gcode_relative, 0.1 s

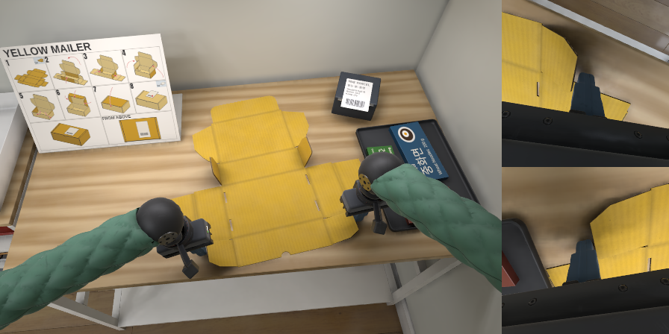R 590 -650 16, 0 0 -100, 0 100 0, 0. L 591 -252 31, 0 -21 -98, 0 98 -21, 0. Base. Camera 298 -343 832, 52 -8 -85, -22 -97 -4

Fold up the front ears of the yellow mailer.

T1 G91 G1 X0.0 Y3.2 Z-0.2 A0.6 B-0.1 C0.0 S0.0
T2 G91 G1 X-0.2 Y-3.1 Z0.0 A0.0 B0.0 C0.0 S0.4
